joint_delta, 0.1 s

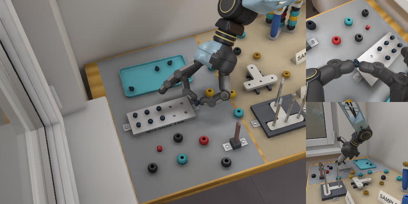R joints 20 56 44 100 4 55 -43, 609 272 850, -45 52 -73, 61 78 18, 7, tips 0 -17 159, 30 98 174, 0 13 160, -30 105 172. Torso joints 448. Base. Camera -47 462 1715, 62 -6 -78, -19 -98 -8

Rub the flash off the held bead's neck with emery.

R488554514435467688430493t500511494i500497501m500484491r500504497 B500500500
